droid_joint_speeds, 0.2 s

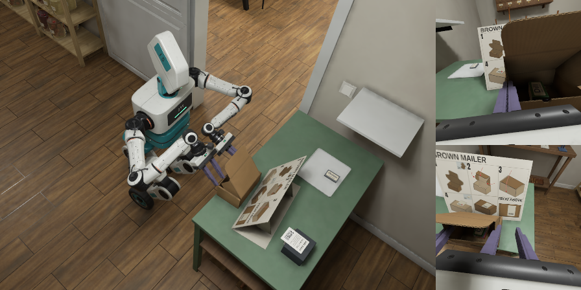R joints 91 47 -59 116 -115 100 61, 541 -214 215, 67 -1 -75, -3 -100 -2, 40. L joints 90 16 -99 116 -163 97 102, 560 11 116, 94 0 -34, 1 -100 2, 2. Torso joints 206. Base. Camera 953 -1000 1666, -29 52 -80, 82 56 7

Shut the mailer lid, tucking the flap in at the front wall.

[0.60, -0.39, -0.16, -0.77, 0.31, 0.18, -0.34, 0.69, 0.00, 0.00, 0.00, 0.00, -0.01, 0.00, 0.00, 1.00, 0.003, 0.000, 0.000, 0.00]
